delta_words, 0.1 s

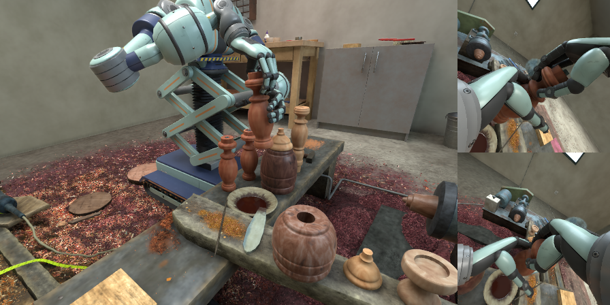R 86 74 611, 9 99 -4, 65 -9 -75, 25, tips 16 26 123, 21 64 123, 4 68 124, -13 71 121. L 64 117 596, -71 19 -68, -70 -2 72, 95, tips 15 8 124, 21 -102 126, 4 -102 125, -13 -102 122. Camera 722, -1 38 93, 100 3 0

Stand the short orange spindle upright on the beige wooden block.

R left 20 up 1 near 19 tipaway 0 close 15t500523493i499491498m500492498r502492498 L right 16 away 15 tipaway 0 open 1t500500500i500500500m500500500r500500500
